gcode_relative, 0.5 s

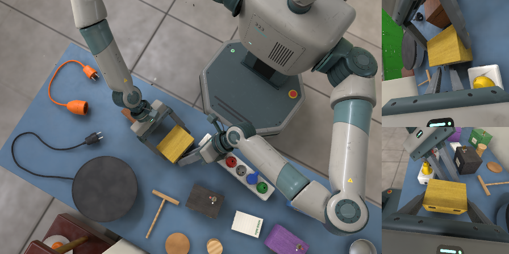R 558 -62 38, 4 71 -70, 100 -6 0, 110. L 581 -2 38, 58 -38 -72, -76 5 -64, 25. Base. Camera 639 74 1192, -14 -11 -98, -62 79 0

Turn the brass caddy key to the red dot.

T1 G91 G1 X0.1 Y0.3 Z0.0 A0.0 B0.0 C0.0 S99.9
T2 G91 G1 X2.3 Y0.6 Z-0.5 A2.0 B23.2 C0.6 S24.9
